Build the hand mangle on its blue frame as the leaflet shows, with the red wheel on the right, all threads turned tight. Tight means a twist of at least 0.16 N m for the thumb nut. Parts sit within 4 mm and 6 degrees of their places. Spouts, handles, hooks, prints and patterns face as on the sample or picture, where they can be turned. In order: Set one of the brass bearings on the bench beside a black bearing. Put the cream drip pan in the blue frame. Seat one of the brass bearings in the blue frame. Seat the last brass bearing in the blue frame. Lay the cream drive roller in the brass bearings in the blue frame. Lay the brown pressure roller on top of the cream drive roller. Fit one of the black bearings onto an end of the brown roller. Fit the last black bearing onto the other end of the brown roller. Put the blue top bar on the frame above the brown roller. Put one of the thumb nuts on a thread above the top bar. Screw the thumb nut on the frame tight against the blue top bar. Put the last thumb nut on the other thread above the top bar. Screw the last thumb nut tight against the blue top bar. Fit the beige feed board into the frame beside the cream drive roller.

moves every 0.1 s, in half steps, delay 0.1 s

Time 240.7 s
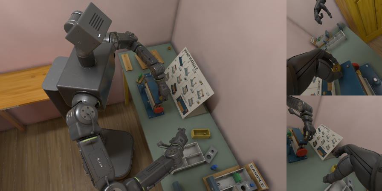C557 R547738341495590543565470570067t513500605i520579606m505579606r492534555l482533550e474692266 L535756412501600500451500587020t516479604i521445606m503447605r492464547l482465543e480709492

L496498500500516500500
L496498500500512500500t492472488
L496498500500510500500
L496498500500510500500
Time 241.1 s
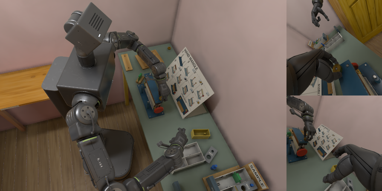C557 R547738341495590543565470570067t513500605i520579606m505579606r492534555l482533550e474692266 L535756412501600500458500591020t515479604i521445606m503447605r492464547l482465543e481708492

L496498500500510500500
L496498500500510500500
L496498500501510502500t492472488
L495498498501510502500
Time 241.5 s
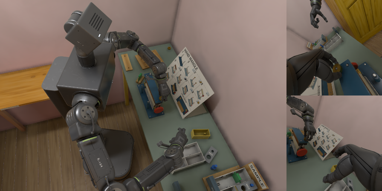C557 R547738341495590543565470570067t513500605i520579606m505579606r492534555l482533550e474692266 L535756412501600500462501592020t514479604i521445606m503447605r492464547l482465543e481708492

L495498498500510500500
L495498498500510500500
L495498498500510500500
L496498500500500500500
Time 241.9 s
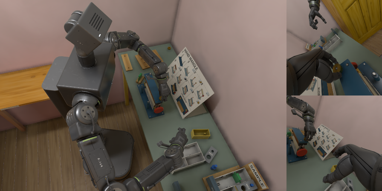C557 R547738341495590543565471570067t513500605i520579606m505579606r492534555l482533550e474692266 L535756412501600500465500594020t514479604i520445606m503448605r492464547l482465543e482708492

hold
hold
L496498500500500500500
hold
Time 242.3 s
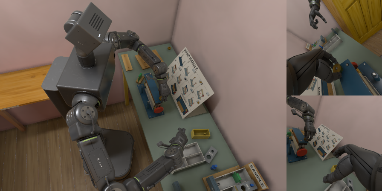C557 R547738341495590543565470570067t513500605i520579606m505579606r492534555l482533550e474692266 L535756412501600500464501593020t513479604i520445606m503447605r492464547l482465543e482708492

Lt497479493i497517494m501510495
Lt497493499i499506499m501503499
Lt500501500i500499500m500499500
Lt500501500i500499500m500498500
Lt500501500i500498500m500498500
Lt499502500i500498500m500498500
Lt499505500i500493500m500494500r500501501l500500501
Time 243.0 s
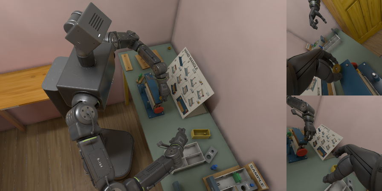C557 R547738341495590543565470570067t513500605i520579606m505579606r492534555l482533550e474692266 L535756411501600500465500593025t514481604i521443606m503445605r492464547l482465543e482708492

Lt499510500i500489499m501487500r500502503l500501503
Lt499508500m502487500r500501505
Li499494499m502492500l500501504
Lt500501500r500500502l500501503
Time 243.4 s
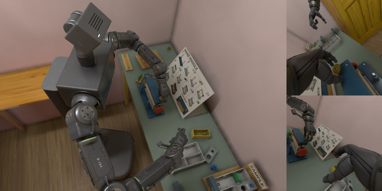C557 R547738341495590543565470570067t513500605i520579606m505579606r492534555l482533550e474692266 L534756412501600500465500594043t513489605i521433606m503434605r492466550l482466545e482708492

Lm501500500r500500503l501501503
Ll501501502
hold
Lr500500502l500500501
hold
